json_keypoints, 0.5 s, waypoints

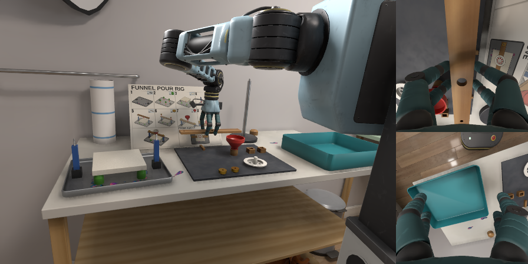R 441 -209 289, 0 0 -100, 0 100 0, 112, tips 19 -66 131, 19 66 131, -19 66 131, -19 -66 131. L 539 302 96, 1 0 -100, 96 29 1, 32, tips 18 24 130, 19 -24 130, -19 -24 130, -19 24 130. Base. Camera -390 389 338, 96 -4 -26, -3 -100 6
{"right": {"points": [441.8, -208.7, 408.7, 441.4, -274.5, 288.6, 441.4, -142.8, 288.7], "thumb": [18.6, -65.9, 131.2], "index": [18.6, 65.7, 131.2], "middle": [-18.6, 65.7, 131.2], "ring": [-18.6, -65.7, 131.2]}, "left": {"points": [538.8, 302.1, 216.5, 564.5, 309.5, 96.6, 514.5, 294.5, 96.3], "thumb": [18.3, 24.2, 130.0], "index": [18.6, -24.3, 130.3], "middle": [-18.6, -24.1, 130.4], "ring": [-18.6, 24.4, 130.5]}, "base": [0.0, 0.0, 0.000]}

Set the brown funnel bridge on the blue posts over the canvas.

{"right": {"points": [441.5, -207.8, 408.9, 441.2, -273.6, 288.9, 441.2, -141.9, 289.0]}, "left": {"points": [411.5, 466.3, 265.5, 429.2, 472.7, 145.5, 394.0, 460.6, 145.5], "thumb": [18.3, 11.3, 126.1], "index": [18.6, -2.6, 122.9], "middle": [-18.6, -2.3, 122.9], "ring": [-18.6, 2.5, 122.8]}}
